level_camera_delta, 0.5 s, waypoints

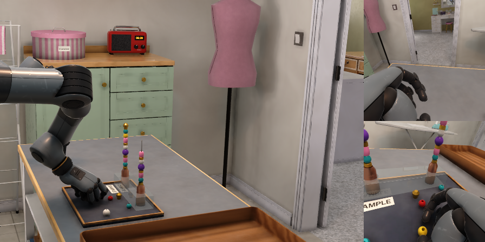R -257 627 1525, 10 91 41, 94 5 -35, 11, tips 18 27 108, 26 65 109, 6 44 75, -13 40 67. L -352 427 1810, 42 87 -27, -56 1 -83, 10, tips 17 -28 107, 26 -64 109, 6 -44 75, -13 -40 66. Base. Camera 640, 1 23 97, 100 -4 0

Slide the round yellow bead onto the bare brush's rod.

R500504500500500499494t500505500i500495500m500500500r500500500 L500500500500500500501t499500500i499500500m500500500r500500500 B500500500
